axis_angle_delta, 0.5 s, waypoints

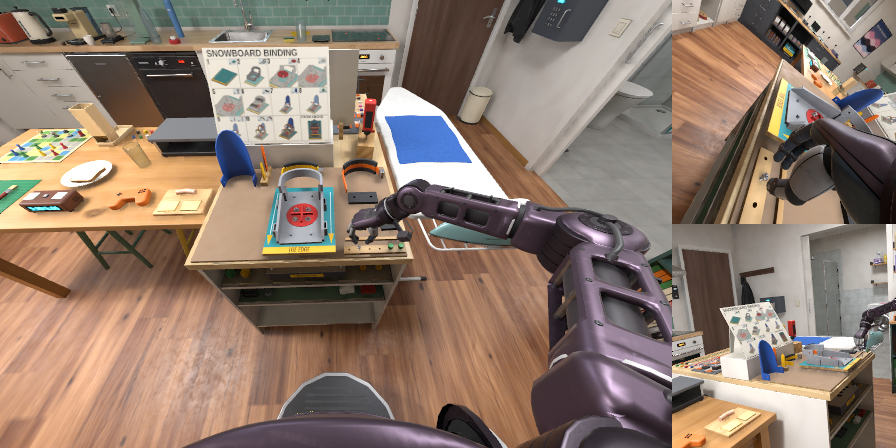R 490 -71 68, 0 0 -100, 24 97 0, 18, tips 12 24 104, 20 55 105, 6 54 105, -8 34 56, -18 33 50. Base. Head 0 50. Camera 128 -2 573, 64 0 -77, 0 -100 0

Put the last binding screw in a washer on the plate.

position: 0.4 0.3 -3.6; rotation: -0.71 0.66 -0.24 0.1; gripper: 1.8; thumb: 0.0 0.0 0.0; index: 0.0 0.0 0.0; middle: 0.0 0.0 0.0; ring: 0.0 0.0 0.0; little: 0.0 0.0 0.0
base: 0.0 0.0 0.0
